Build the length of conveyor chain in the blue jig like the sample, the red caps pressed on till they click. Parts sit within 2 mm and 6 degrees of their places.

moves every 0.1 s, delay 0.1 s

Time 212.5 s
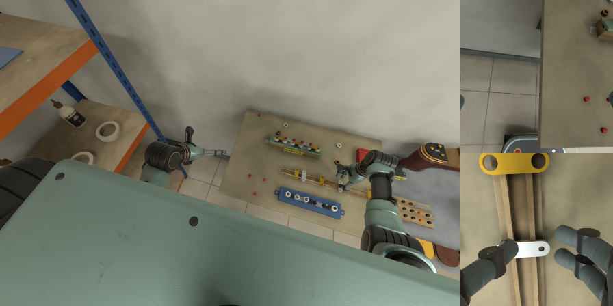C562 R636694315501600504531496595032t500475646i512524647m488524647e600617249 L480648334535578553593480468126t500575645i512426647m488426647e437622233

B552466530
B553465531
B553466531
B550468529
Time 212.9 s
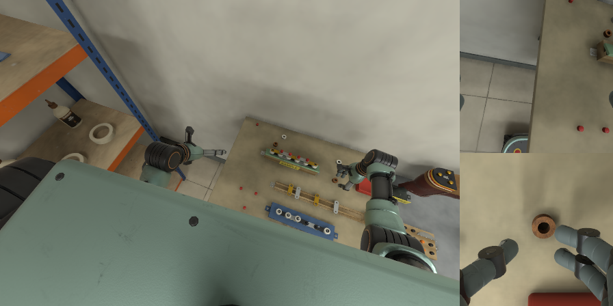C562 R634696314501600503531497595032t500475646i512524647m488524647e597617248 L479648333534578552593480469126t500575645i512426647m488426647e434622231

B541474524
B530480518
B518488511
hold
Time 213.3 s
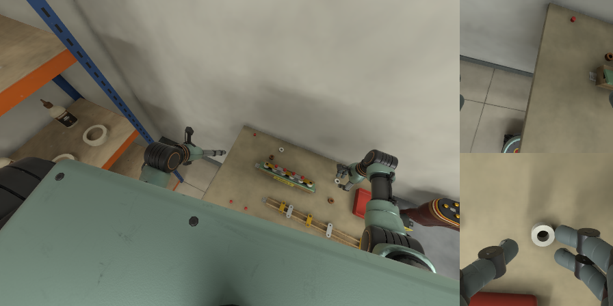C562 R634696313501600503531497595032t500475646i512524647m488524647e595617243 L478648332534578552593480469126t500575645i512426647m488426647e431622228

hold
hold
hold
hold
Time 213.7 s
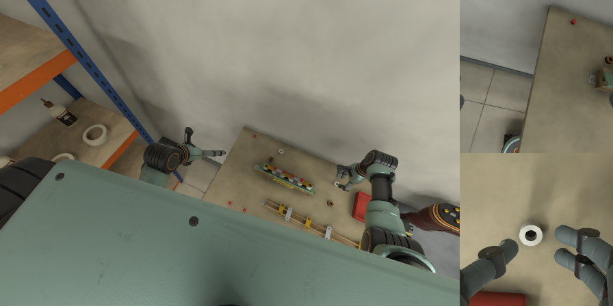C562 R635695314501600504531496595032t500475646i512524647m488524647e597617245 L479648333535578552593480468126t500575645i512426647m488426647e433622230

hold
hold
hold
hold
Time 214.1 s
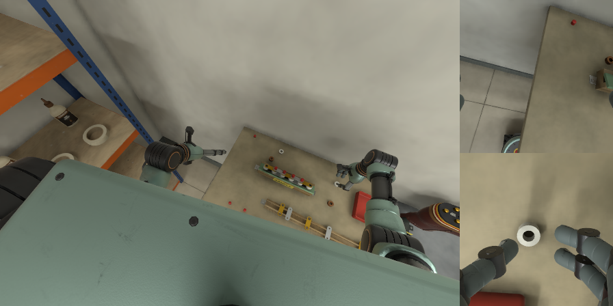C562 R635696314501600503531497595032t500475646i512524647m488524647e596617245 L479648333534578552593480469126t500575645i512426647m488426647e432622230

hold
R499499497499505500500t500499500i500501500m500501500
R500501496498510500500
R499502496498512501500
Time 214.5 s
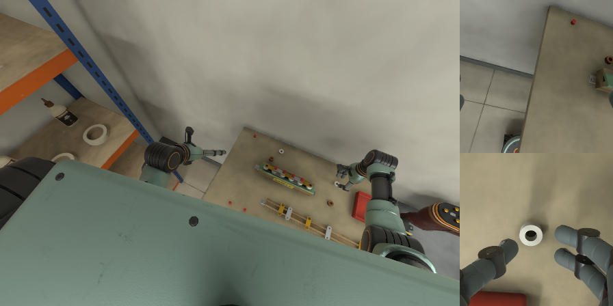C562 R635695314501600503535497594032t500475646i512525647m488524647e596617245 L479648333535578552593480468126t500575645i512426647m488426647e433622230

R499502496498511501500
R499500496499508500500
hold
hold
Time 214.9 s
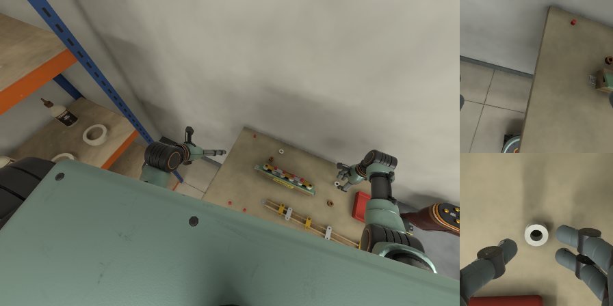C562 R634696312500600500547500588033t500474646i512525647m488525647e596617245 L479648333534578552593480468126t500575645i512426647m488426647e432622230

hold
R499507500
R499514501
R498516500500500501500
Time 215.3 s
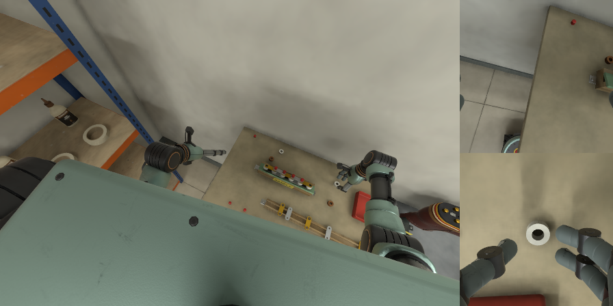C562 R635698312501600500547499588033t500474646i512525647m488525647e596616247 L479648333534578552593480468126t500575645i512426647m488426647e432622230

R499512500
hold
R499501499
hold
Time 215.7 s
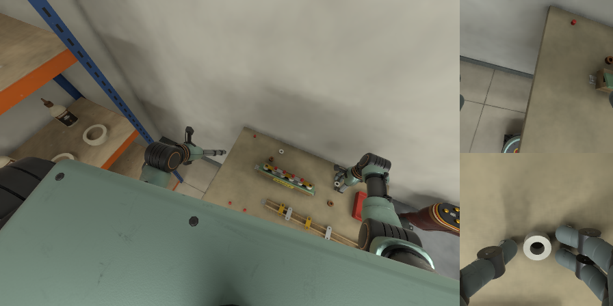C562 R634703312500600500547500588033t500474646i512525647m488524647e595616248 L479648333534578552593480468126t500575645i512426647m488426647e432622230

Rt500505500i500495500m500495500
Ri500494500m500494500
Rt500505500
Rt500505500i500494500m500494500
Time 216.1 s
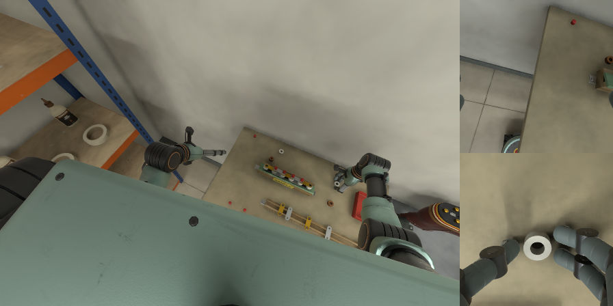C562 R634703312500600501547500588027t500477646i512522647m488522647e595616249 L479648333534578552593480468126t500575645i512426647m488426647e432622230

Rt500505500i500494500m500494500
Rt500505500i500494500m500494500
Rt500505500i500494500m500494500
Rt500503499i500498499m500498499
